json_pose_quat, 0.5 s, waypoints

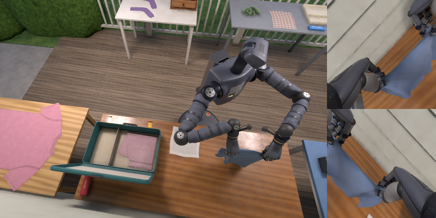R 433 -254 324, 3 -1 -100, 93 -38 3, 2, tips 15 32 125, 21 50 126, 2 48 126, -12 47 122, -28 49 110. L 555 -88 325, 2 -2 -100, -63 78 -3, 0, tips 16 -36 125, 22 -51 126, 6 -51 126, -13 -48 122, -28 -49 109. Base. Camera 441 -757 1392, -41 23 -88, 49 87 0
{"right": {"position": [0.433, -0.254, 0.324], "rotation": [0.014, 0.829, 0.558, 0.009], "gripper": 0.002, "thumb": [0.015, 0.032, 0.125], "index": [0.021, 0.050, 0.126], "middle": [0.002, 0.048, 0.126], "ring": [-0.012, 0.047, 0.122], "little": [-0.028, 0.049, 0.110]}, "left": {"position": [0.555, -0.088, 0.325], "rotation": [0.006, -0.334, 0.942, -0.014], "gripper": 0.000, "thumb": [0.016, -0.036, 0.125], "index": [0.022, -0.051, 0.126], "middle": [0.006, -0.051, 0.126], "ring": [-0.013, -0.048, 0.122], "little": [-0.028, -0.049, 0.109]}, "base": [0.000, 0.000, 0.000]}

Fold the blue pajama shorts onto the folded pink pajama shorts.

{"right": {"position": [0.432, -0.254, 0.370], "gripper": 0.000, "thumb": [0.020, 0.072, 0.106], "index": [0.018, 0.028, 0.114], "middle": [0.005, 0.037, 0.119], "ring": [-0.012, 0.048, 0.122]}, "left": {"position": [0.555, -0.088, 0.371], "thumb": [0.019, -0.074, 0.106], "index": [0.019, -0.029, 0.115], "middle": [0.005, -0.037, 0.119], "little": [-0.027, -0.049, 0.109]}}
